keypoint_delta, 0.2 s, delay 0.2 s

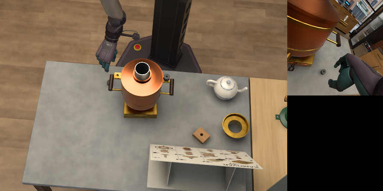R -98 1654 938, 1 100 1, -42 1 -91, 26, tips 15 18 124, 15 75 126, 6 44 74, -10 40 66, -22 39 59. Base. Camera 2571, 3 90 43, 100 -3 0

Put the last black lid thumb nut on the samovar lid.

R491555476488501499512501501t500500500i500499500m500499500l500500500 B500500500
